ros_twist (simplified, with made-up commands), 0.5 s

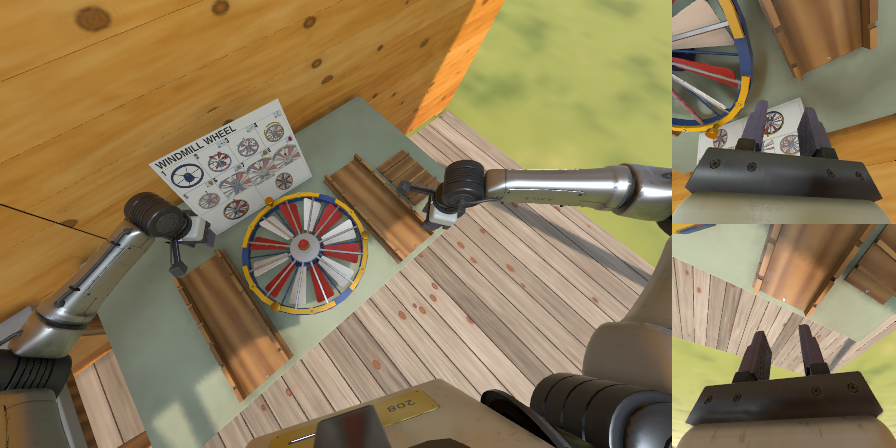R 383 -321 224, 0 1 -100, 88 -48 0, 37. L 493 292 195, 0 -1 -100, 23 97 0, 40. Base. Head -15 69. Camera 214 -14 801, 35 -9 -93, -26 -97 0

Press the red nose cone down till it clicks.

right_twist: {linear: {x: 0.000, y: 0.000, z: 0.000}, angular: {x: 0.00, y: 0.00, z: 0.00}}
right_gripper: {position: 0.037}
left_twist: {linear: {x: 0.024, y: 0.108, z: 0.000}, angular: {x: 0.00, y: 0.00, z: 0.19}}
left_gripper: {position: 0.040}
cmd_vel: {linear: {x: 0.000, y: 0.000}, angular: {z: 0.000}}
head: {pan: 0.00, tilt: 0.00}
